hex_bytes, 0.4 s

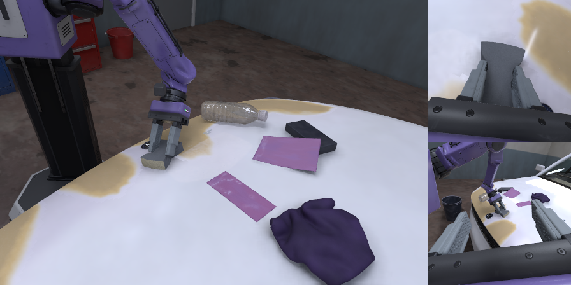R -618 158 439, 95 7 31, 32 -32 -89, 94. L -92 477 550, -13 70 -70, -90 22 39, 40. Camera 1304, 5 63 78, 100 -9 0

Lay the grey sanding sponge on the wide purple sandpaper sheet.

8008007FC8018008000005466FD5C08018007FF98F
